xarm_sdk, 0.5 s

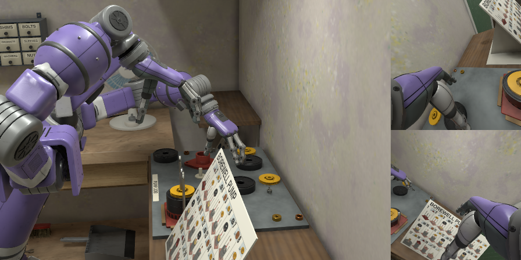R 378 -243 393, 0 0 -100, 100 0 0, 96, tips 15 -12 123, 21 106 124, 4 106 125, -13 107 122. L 551 111 147, 0 -1 -100, -74 67 0, 96, tips 15 12 123, 24 -104 125, 7 -106 126, -10 -40 66. Base. Camera 344 -1233 707, 9 94 -33, 99 -10 -3
right.set_servo_cartesian([378.3, -242.6, 393.3, 180.0, 0.0, 90.0])
right.set_gripper_position(850)
right.move_thumb(14.9, -12.0, 123.1)
right.move_index(21.1, 105.6, 124.2)
right.move_middle(3.9, 106.3, 125.3)
right.move_ring(-12.5, 106.7, 121.6)
left.set_servo_cartesian([550.8, 111.4, 147.2, -179.9, -0.3, -132.4])
left.set_gripper_position(850)
left.move_thumb(15.1, 12.3, 123.0)
left.move_index(23.7, -104.0, 124.9)
left.move_middle(6.7, -106.1, 125.5)
left.move_ring(-10.0, -40.1, 66.1)
base.move(0.0, 0.0, 0.0)

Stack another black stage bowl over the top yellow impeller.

right.set_servo_cartesian([378.6, -243.0, 393.3, 180.0, -0.1, 90.0])
left.set_servo_cartesian([612.6, 156.2, 79.5, -180.2, 0.1, -137.7])
left.move_thumb(15.0, 11.8, 123.3)
left.move_index(23.7, -105.3, 124.6)
left.move_middle(6.7, -105.4, 125.2)
left.move_ring(-10.0, -40.1, 66.8)
base.move(0.0, 0.1, 0.0)
